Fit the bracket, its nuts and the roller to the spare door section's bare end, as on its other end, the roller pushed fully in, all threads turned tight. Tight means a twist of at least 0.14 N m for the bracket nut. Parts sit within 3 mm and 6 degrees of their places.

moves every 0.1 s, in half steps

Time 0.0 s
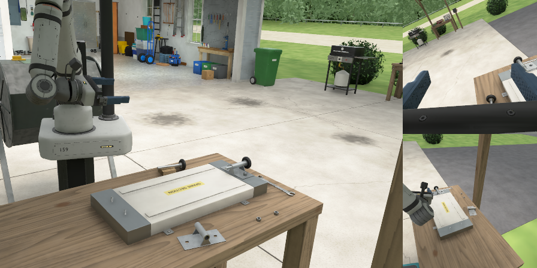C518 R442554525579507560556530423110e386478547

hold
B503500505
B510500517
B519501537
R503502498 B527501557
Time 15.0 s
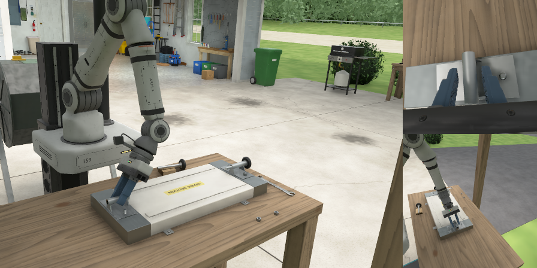C518 R449624471460577451440519578034e446492521

hold
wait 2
R503494505
R507486508
R514474513
R521464518
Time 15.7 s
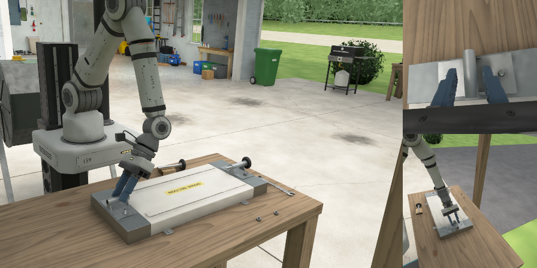C518 R450621472460577451440519578034e446491524

R538452518501498497500
R553444516503494496500
R572446510506492494500
R590452505509490495500
R604466502513486495500
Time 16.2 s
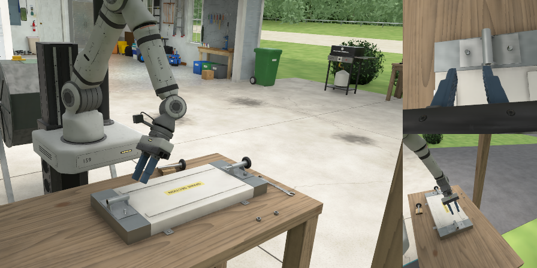C518 R466608476466581452436518575034e442485533

R614480503516484496500
R617494504518484495500
R619504505520484496497
R618514506522484495500
R617522504522482495500
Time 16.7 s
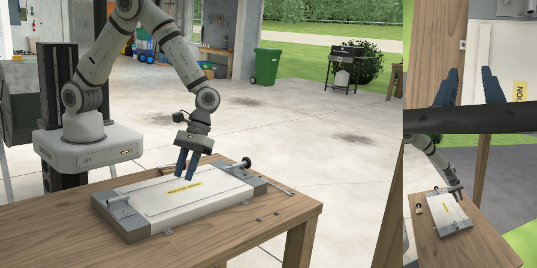C518 R498606478475589463426508567031e452491532

R617530504524482494500
R615536505525482491500
R613542506525480491500
R610546505524478489500
R609554506524478486500
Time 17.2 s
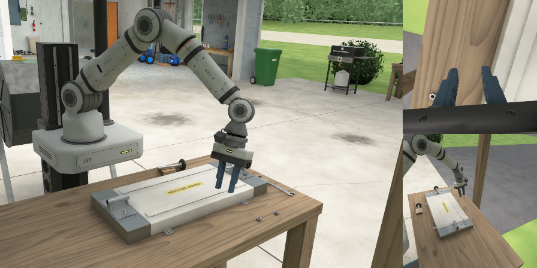C518 R528616480487597480415499553031e468507526

R603560504524478486500
R590560505523480487500
R575556504520482487500
R551542501514488488500
R528528501510492492500
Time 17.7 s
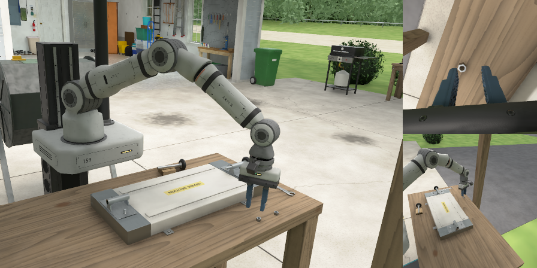C518 R551630482499600498407500538031e478527520

R513516499
R506508499
hold
R500500500
hold
hold
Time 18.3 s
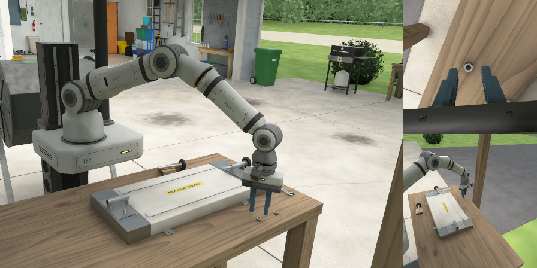C518 R553632482501600500407501536031e479530519

R500502500502506499500
R500504500502514499500
R500508500500526500500
R502512499500536500497
R503516501500540500500
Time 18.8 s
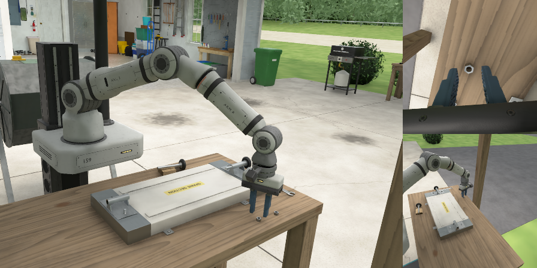C518 R553633482501600500415501552031e480531519

R502518499500538500500
R500516500500528500500
R500514500500516500497
R500512500
R500508500500502500481
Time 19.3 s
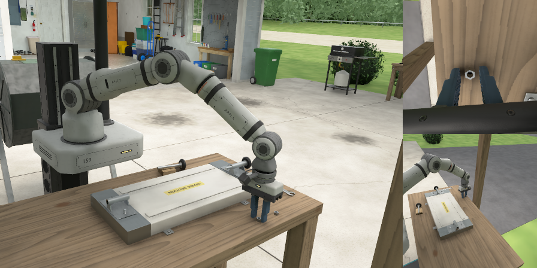C518 R553637482501600500428500569025e481534519

R500504500
hold
hold
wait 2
R496492500
R487484498
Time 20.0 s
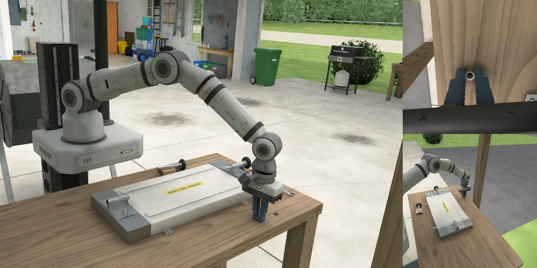C518 R553638482501600500428500569012e481534519

R469470494
R449462490501498502500
R422458486
R401462482502498503500
R386466481
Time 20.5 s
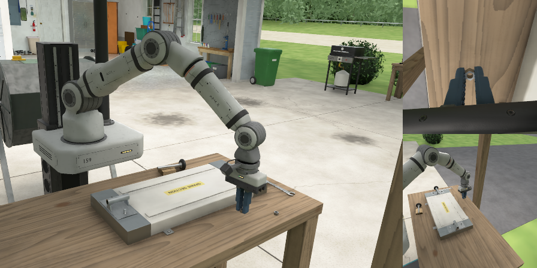C518 R537629478500600501427499569012e471518517

R382472481502498503500
R381478479
R379482480501500502500
R379484480501502502500
R379486480501504502500
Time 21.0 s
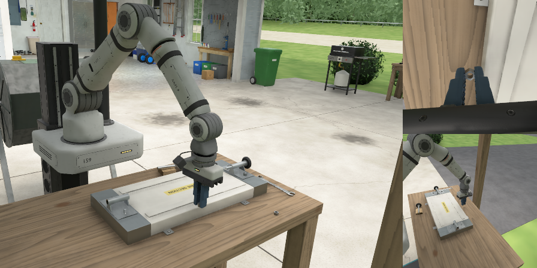C518 R505623473499600502427498568012e454502515

R380488478500506500500
R380490478499506498500
R379492480497506499500
R382496481498508501500
R391498481498510501500
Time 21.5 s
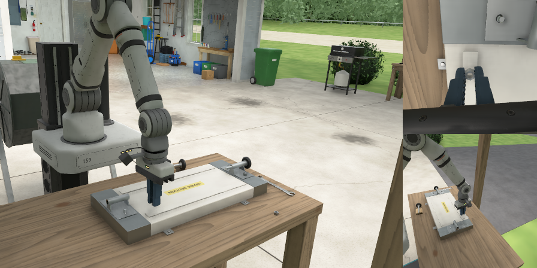C518 R476621467500600501431500572012e436492513

R403500483497508499500
R432500490497506499500
R459500496498504501500
R480500497
R492500498
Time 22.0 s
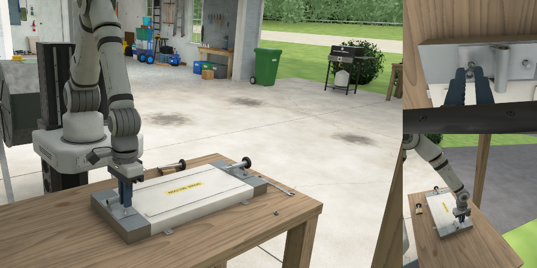C518 R457622464501600499435501576012e428489512

hold
hold
R500500500
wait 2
R499502503
R499506503
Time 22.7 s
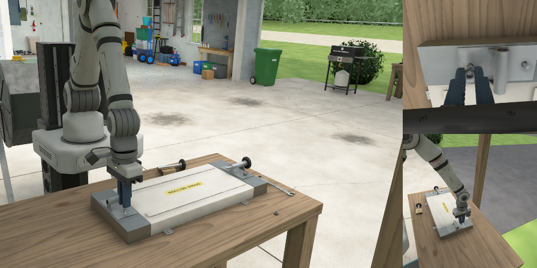C518 R456622464501600499435501576012e428489512

R501510502
R500512500
R500512500
R500510500
R500510500
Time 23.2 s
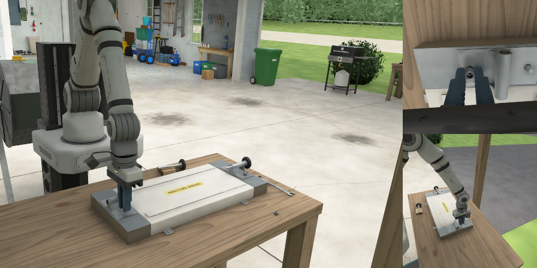C518 R457625464501600499435501576012e429490510

R500510500
R500510500
R500510500
R500500500
hold
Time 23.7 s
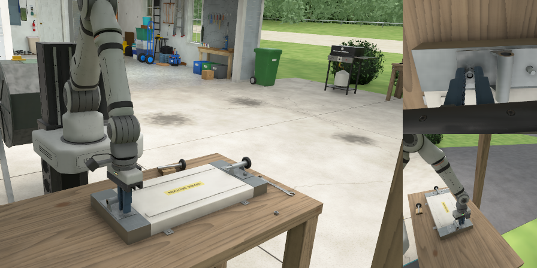C518 R457626464501600500435501576012e429491509

hold
hold
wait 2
R500500500500544500500
R500500500500586500500
R500500500500602500500
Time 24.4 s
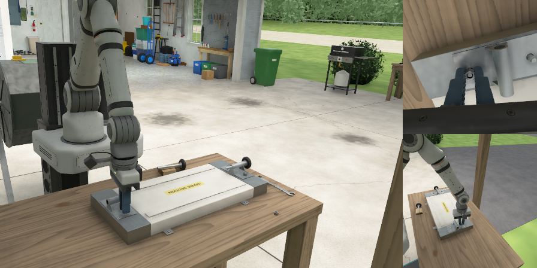C518 R457626464501600499461501592012e429491509

R500500500500604500500
R500500500500604500500
R500500500500604500500
R500500500500604500500
R500500500500604500500
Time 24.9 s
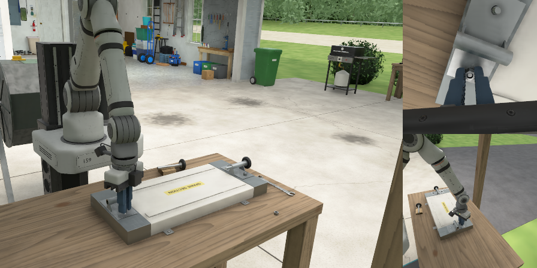C518 R457626464500600499553500585012e429491509

R500500500500604500500
R500500500499606498500
R499500498499606498500
R499500498500604500500
R499500498500604500500
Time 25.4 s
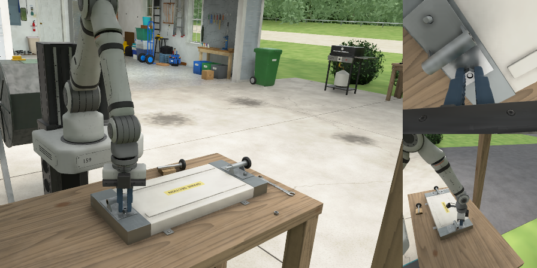C518 R457626464500600500600500504012e430491509

R499500498499604498500
R499500498499604498500
R499500498500604500500
R497500499500606500500
R497500499499606498500
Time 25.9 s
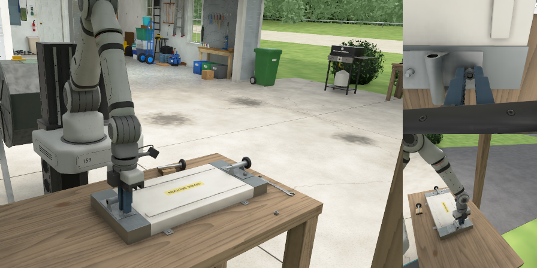C518 R457626464500600500561500420012e430491509

R497500499500604500500
R497500499500604500500
R497500499500604500500
R497500499500604500500
R497500499500604500500
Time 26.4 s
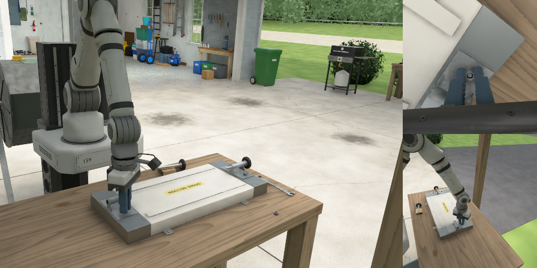C518 R457626464500600500479500402012e430491509

R498500501500598500500
R498500501500562500500
R498500501500524500500
hold
hold
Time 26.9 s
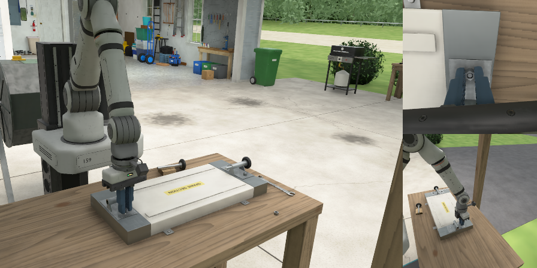C518 R457626464500600500429500429012e430491509

R498500501500500500510
R498500501500500500509
hold
hold
R500498500500492500500
R500498500500452500500
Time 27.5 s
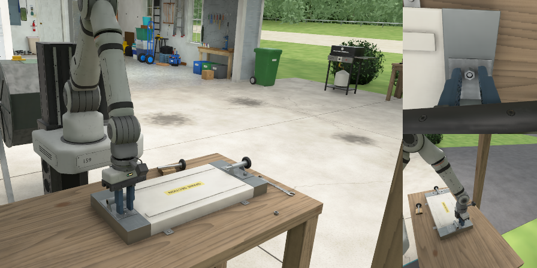C518 R457626464500600500431500428022e429491509

R500500500500410500500
R500500500500390500500
R500500500500388500500
R500500500500388500500
R498500501500386500500
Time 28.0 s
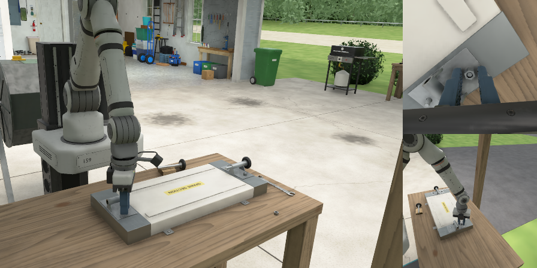C518 R457626464500600500517500401021e429491509

R500500500500386500500
R500498500500386500500
R500498500500386500500
R500500500500386500500
R500500500500388500500
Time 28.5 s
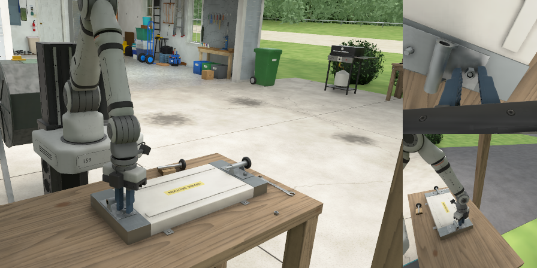C518 R457626464501600500594499466021e429491509

R500500500500388500500
R500500500500386500500
R498500501500386500500
R500500500500386500500
R500498500498386501500
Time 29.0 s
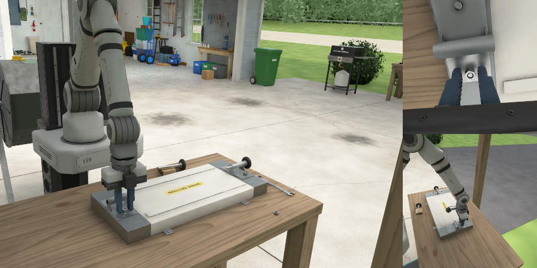C518 R457626464501600500577499564021e429491509

R500500500498386501500
R500500500500386500500
R500500500500386500500
R500500500500394500500
R498500501500434500500
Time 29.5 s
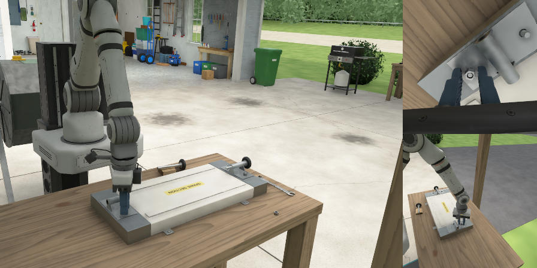C518 R457626464501600500484500599021e429491509

R500498500500476500500
R500498500
R500500500500500500486
hold
hold
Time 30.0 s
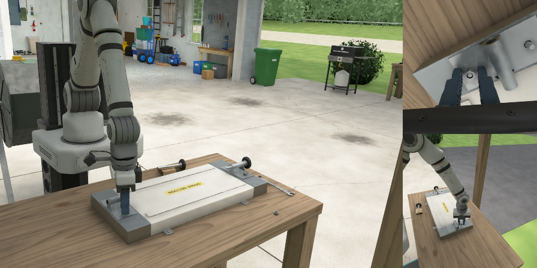C518 R457626464501600500473500596020e429491509

hold
hold
hold
R500498500498508501500
R500498500500546500500
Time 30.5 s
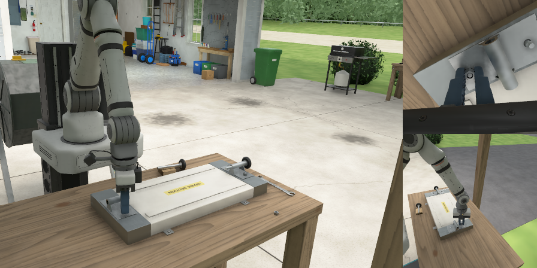C518 R457626464500600500479500598012e429491509

R500498500500588500500
R500500500500610500500
R500500500500614500500
R500498500500614500500
R500498500500612500500
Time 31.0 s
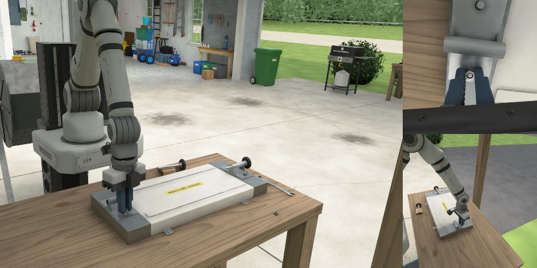C518 R457627464500600500572500570012e429491509

R500498500500612500500
R500498500500614500500
R499498498500614500500
R499498498500614500500
R499498498500614500500
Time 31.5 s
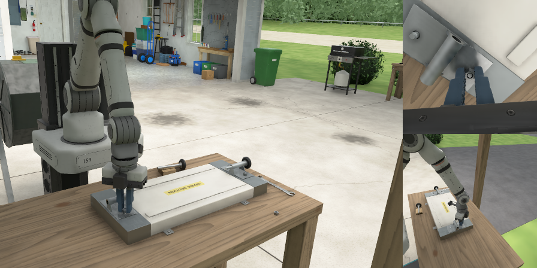C518 R457627464500600500596500473012e430491509

R499500498499612498500
R497500499500612500500
R497500499500614500500
R497500499500614500500
R497500499500614500500
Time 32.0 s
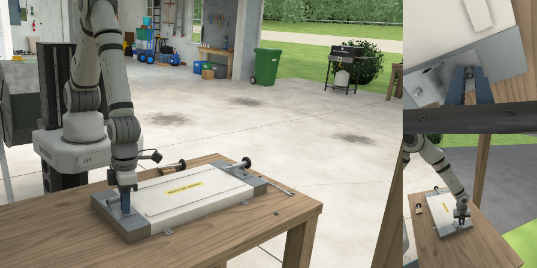C518 R457627464501600500525500403012e430491509

R497498499500614500500
R497498499500614500500
R497498499500612500500
R498498501500604500500
R498498501500568500500
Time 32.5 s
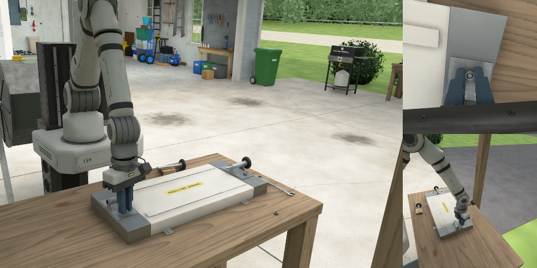C518 R457627464501600499434500425012e429491509

hold
hold
hold
R498498501500500500510
R498498501500500500509
hold
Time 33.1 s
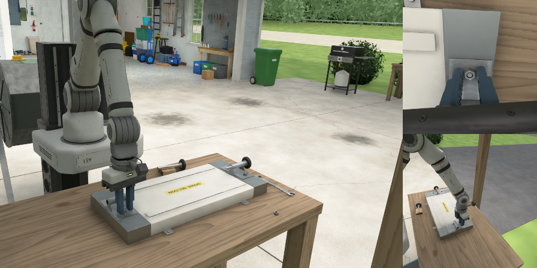C518 R457626464501600499430500429022e429491509

hold
R500500500500474500500
R500500500500430500500
R500500500500400500500
R500500500500388500500
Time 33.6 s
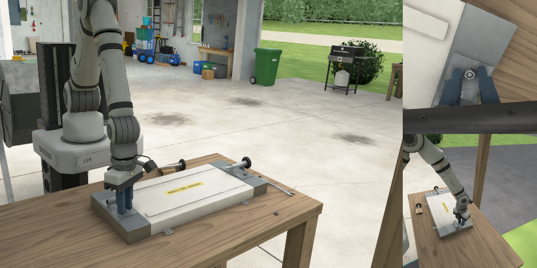C518 R457627464501600500466500406021e429491509

R500500500498386501500
R500500500498386501500
R500500500500386500500
R500500500501386502500
R498500501500388500500
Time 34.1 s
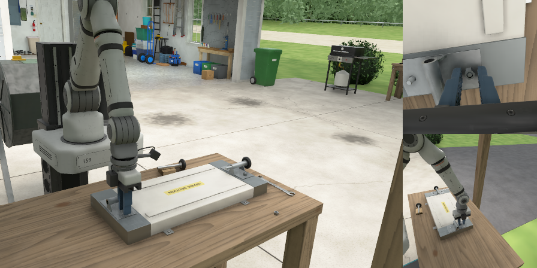C518 R457627464500600499565499424021e430491509

R500500500500388500500
R500498500500386500500
R500498500500386500500
R500500500500386500500
R498500501500386500500
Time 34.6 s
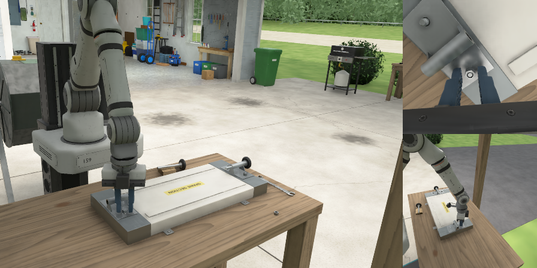C518 R457626464501600500600499508021e429491509

R500500500500386500500
R500500500498386501500
R500500500498386501500
R500500500500388500500
R500498500500388500500
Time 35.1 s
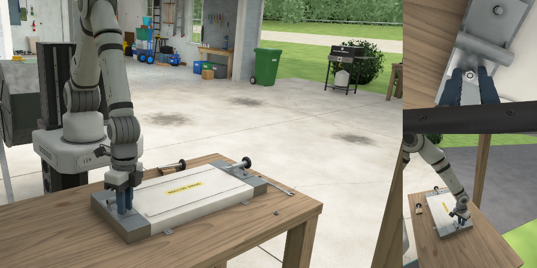C518 R457627464501600500534500594021e429491509

R498498501500386500500
R498500501498410501500
R500500500498456501500
hold
hold
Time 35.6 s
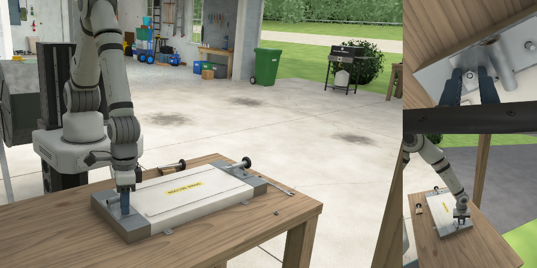C518 R457627464500600499473501596021e429491509

R500500500500500500486
hold
hold
hold
hold
hold
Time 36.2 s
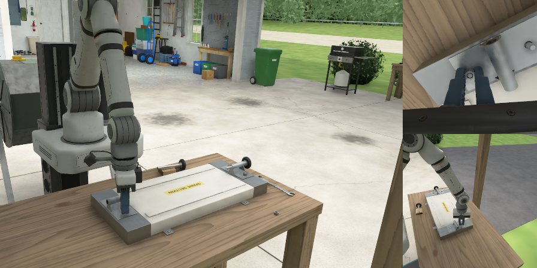C518 R457627464500600499473501596012e430491509

R500500500500526500500
R500500500502570499500
R500500500502602499500
R500500500500612500500
R500500500500612500500
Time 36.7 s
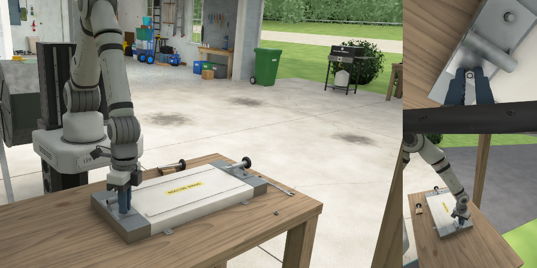C518 R457627464500600499536500593012e430491509

R500500500500614500500
R500500500500614500500
R500500500500614500500
R500500500500614500500
R499500498500614500500
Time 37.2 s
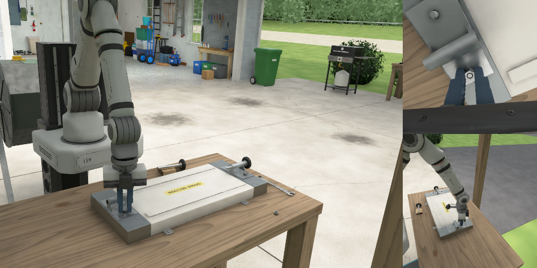C518 R457627464500600500599500515012e430491509

R499500498499612498500
R499500498499612498500
R499500498500614500500
R497500499500614500500
R497500499500614500500
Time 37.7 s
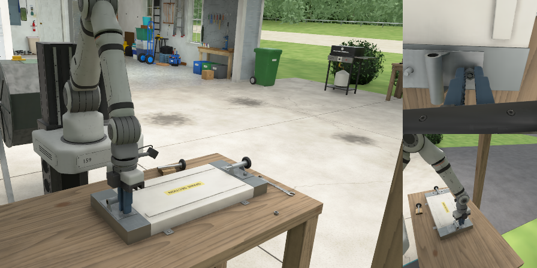C518 R457627464500600500570500429012e430491509

R497500499500614500500
R497500499500614500500
R497500499500614500500
R497500499500614500500
R498500501500614500500
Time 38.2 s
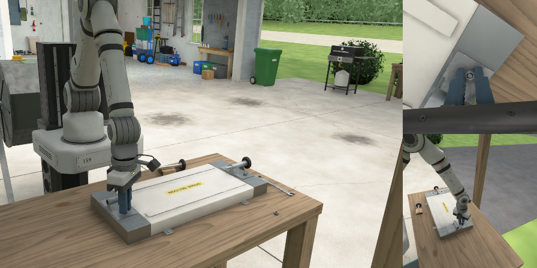C518 R457627464501600500464500407012e430492508

R498500501500588500500
R498500501500544500500
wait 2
R498500501500500500510
R498500501500500500509
hold
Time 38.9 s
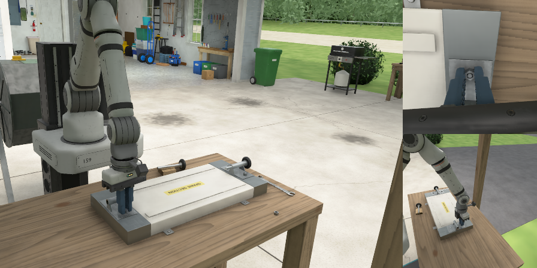C518 R457627464501600500430501429012e430491509

hold
hold
hold
R500498500498492501500
R500498500498452501500
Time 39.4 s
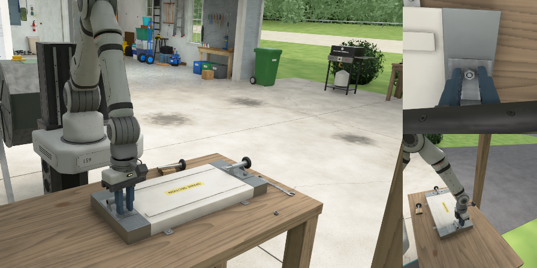C518 R457627464501600500430500428021e430491509

R500500500500410500500
R500500500500390500500
R500500500500388500500
R500498500500388500500
R500500500500386500500
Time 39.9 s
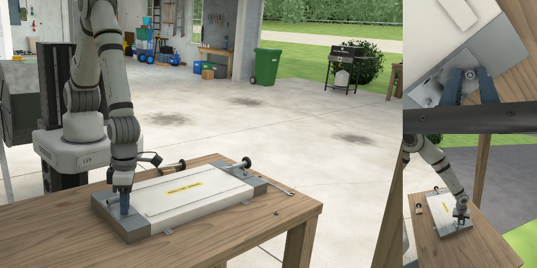C518 R457627464501600499518499402021e429491509

R500500500500386500500
R500500500500386500500
R500498500500386500500
R500500500500386500500
R500500500498386501500
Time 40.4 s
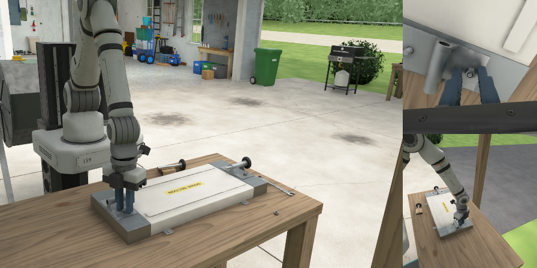C518 R457627464501600500594499467021e429491509

R500500500498388501500
R498500501500388500500
R498500501501386502500
R500500500501386502500
R502498499500386500500
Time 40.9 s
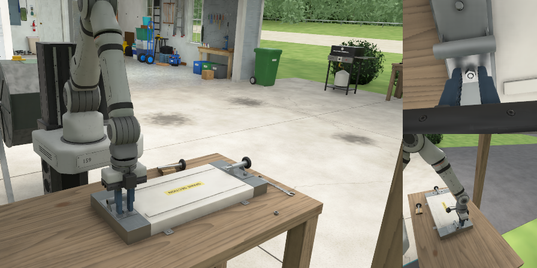C518 R457627464500600500576500565021e430491509

R500500500500386500500
R498500501500386500500
R500500500500386500500
R500498500500394500500
R500500500500434500500
